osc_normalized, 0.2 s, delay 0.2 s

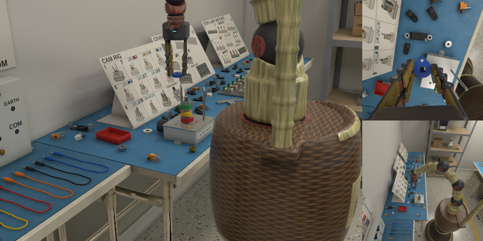R 486 -365 220, 0 0 -100, -99 -17 0, 38. Base. Camera -190 1062 615, 40 -85 -35, -91 -41 -2

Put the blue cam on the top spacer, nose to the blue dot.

[-0.002, -0.001, 0.001, 0.000, 0.000, 0.000, 0.55, 0.006, 0.061, -0.001]
